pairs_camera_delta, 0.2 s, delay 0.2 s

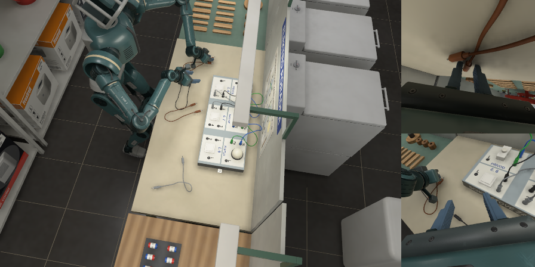R -34 -322 1765, 64 -11 76, 57 73 -37, 60. L 65 -494 2025, 56 -1 83, -58 -72 39, 23. Base. Camera 1572, 3 -47 -88

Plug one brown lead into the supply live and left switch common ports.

R: position x=+0 y=+0 z=+0 | L: position x=+0 y=+0 z=-1 grip=-23 | base forward=+0 left=+0 turn_left=+0.0
